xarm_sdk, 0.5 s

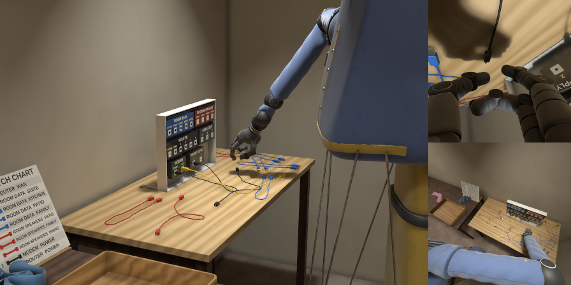R 496 -926 903, 48 -37 -80, 85 43 31, 0, tips 0 -29 171, 15 12 178, -15 -25 119. Base. Camera 290 1586 1573, 12 -96 -23, -99 -13 0
arm.set_servo_cartesian([495.6, -926.3, 902.7, 158.4, 31.2, 105.2])
arm.set_gripper_position(0)
arm.move_thumb(0.0, -28.7, 170.6)
arm.move_index(15.2, 12.3, 178.3)
arm.move_middle(-15.2, -25.4, 118.8)
base.move(0.0, 0.0, 0.0)

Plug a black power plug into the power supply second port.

arm.set_servo_cartesian([498.4, -939.8, 891.7, 151.4, 27.9, 74.0])
arm.move_thumb(0.0, -28.3, 170.6)
arm.move_index(15.2, 11.7, 178.7)
arm.move_middle(-15.2, -25.4, 118.6)
